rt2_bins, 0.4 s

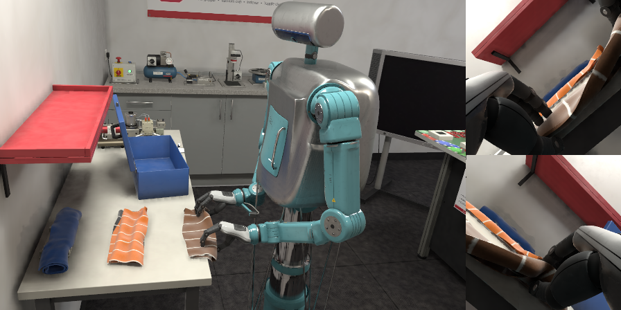R 338 -76 17, 72 4 -70, 69 4 72, 1, tips 16 40 123, 21 56 125, 4 57 125. L 331 93 -2, 72 -4 -69, -69 4 -72, 29, tips 16 -26 125, 21 -70 126, 4 -69 126. Base. Camera 512 1192 768, -20 -91 -37, -98 19 6

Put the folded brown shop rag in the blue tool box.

0 128 128 128 128 128 128 255 128 128 128 128 128 128 128 128 128 130 128 131 128 128 128 213 127 124 128 128 126 127 128 133 128 128 128 128
